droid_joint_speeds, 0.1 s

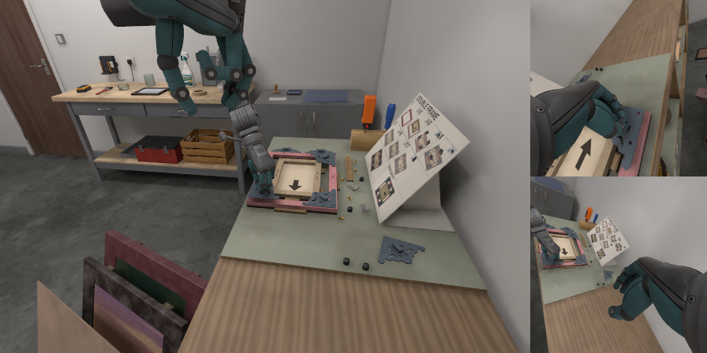R joints 94 105 -98 122 113 -58 -46, 381 -401 1299, 0 0 -100, 57 82 0, 34, tips 15 22 124, 24 71 125, 6 71 125, -10 40 66. L joints -22 13 -47 100 -26 -42 30, 231 -25 906, 0 0 -100, -86 51 0, 7, tips 15 -35 124, 24 -57 125, 7 -57 125, -10 -43 56. Torso joints 650. Base. Camera 598 -671 1392, -41 75 -52, 89 45 -5

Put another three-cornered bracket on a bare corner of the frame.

[0.00, 0.00, 0.00, 0.00, 0.00, 0.00, 0.00, 0.65, 0.000, 0.000, 0.000, 0.000, 0.000, 0.000, 0.000, 0.000, 0.000, 0.000, 0.000, 0.000, 0.02, -0.03, 0.01, -0.09, -0.03, 0.05, 0.02, 1.00, 0.000, 0.000, 0.000, 0.000, 0.000, 0.000, 0.000, 0.000, 0.000, 0.000, 0.000, 0.000, 0.000, 0.000, 0.000, 0.00]
